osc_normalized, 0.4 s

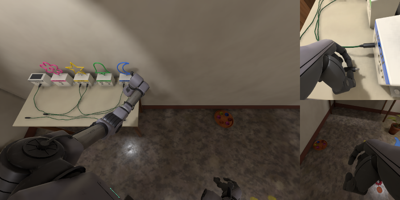R 332 -324 139, 31 33 -89, 39 -90 -19, 10, tips 15 29 109, 22 64 110, 5 44 74, -11 40 66, -27 38 60. L 495 448 28, 35 10 -93, 83 -49 27, 0, tips 16 -35 108, 22 -55 109, 5 -45 62, -12 -44 55, -28 -40 51. Base. Head 36 64. Camera 210 37 831, 35 26 -90, 59 -81 0

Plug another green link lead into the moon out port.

[0.000, 0.000, 0.000, 0.000, 0.000, 0.000, 0.80, 0.000, 0.000, 0.000, 0.000, 0.000, 0.000, 0.000, 0.000, 0.000, 0.000, 0.000, 0.000, 0.000, 0.000, 0.000, 0.154, 0.103, 0.006, 0.040, -0.024, 0.022, 1.00, 0.000, 0.000, 0.000, 0.000, 0.000, 0.000, 0.000, 0.000, 0.000, 0.000, 0.000, 0.000, 0.000, 0.000, 0.000, 0.000, 0.000, 0.000, 0.000, 0.000]
